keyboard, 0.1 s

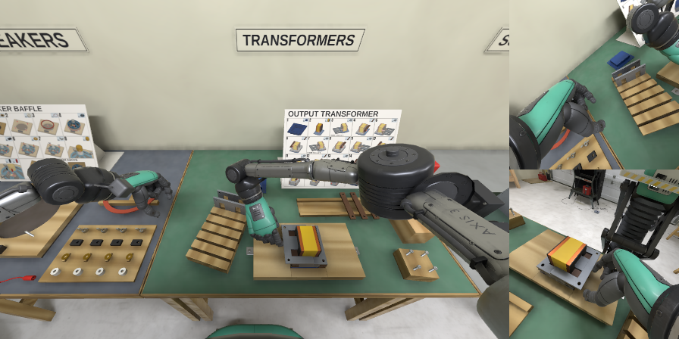R 70 525 269, 42 91 5, 12 0 -99, 26, tips 15 18 124, 15 75 125, 6 43 74, -10 40 66, -21 39 60. L -245 415 296, 17 98 -4, -26 1 -97, 26, tips 15 -18 125, 15 -75 126, 6 -43 74, -10 -40 66, -22 -39 60. Base. Head 0 42. Camera 584, 0 70 72, 100 0 0

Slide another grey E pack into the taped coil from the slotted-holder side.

R> d3 x1 index 0 0 1 L> x1
